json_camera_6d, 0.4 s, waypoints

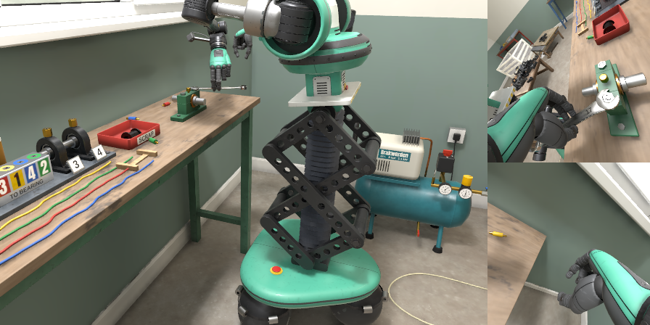R -8 -471 1729, -6 90 43, -85 -27 45, 17, tips 15 24 125, 15 69 125, 6 44 75, -10 40 66, -21 39 60. L -101 -282 1470, 2 91 42, -8 -41 91, 13, tips 15 -32 124, 24 -60 125, 6 -60 125, -10 -43 56, -22 -42 51. Base. Camera 1227, 1 -92 -40
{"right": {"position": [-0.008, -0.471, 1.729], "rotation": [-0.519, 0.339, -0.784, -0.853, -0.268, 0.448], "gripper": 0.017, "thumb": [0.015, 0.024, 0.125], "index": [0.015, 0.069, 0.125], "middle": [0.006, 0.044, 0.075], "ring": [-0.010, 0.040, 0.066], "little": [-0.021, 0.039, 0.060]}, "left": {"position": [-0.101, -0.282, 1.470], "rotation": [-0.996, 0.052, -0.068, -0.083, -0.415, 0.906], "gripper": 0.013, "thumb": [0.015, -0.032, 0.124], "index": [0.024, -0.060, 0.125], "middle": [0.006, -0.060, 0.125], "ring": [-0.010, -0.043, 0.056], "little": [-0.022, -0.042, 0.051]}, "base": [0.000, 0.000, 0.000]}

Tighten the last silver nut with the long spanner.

{"right": {"position": [-0.008, -0.472, 1.728], "rotation": [-0.519, 0.339, -0.784, -0.853, -0.269, 0.448], "gripper": 0.017, "thumb": [0.015, 0.025, 0.124], "index": [0.015, 0.069, 0.125], "middle": [0.006, 0.044, 0.075], "ring": [-0.010, 0.040, 0.067], "little": [-0.021, 0.039, 0.060]}, "left": {"position": [-0.104, -0.273, 1.448], "rotation": [-0.981, -0.063, 0.182, 0.192, -0.405, 0.894], "gripper": 0.000, "thumb": [0.018, -0.056, 0.115], "index": [0.022, -0.048, 0.121], "middle": [0.005, -0.048, 0.120], "ring": [-0.010, -0.042, 0.056], "little": [-0.022, -0.042, 0.051]}, "base": [0.000, 0.000, 0.000]}
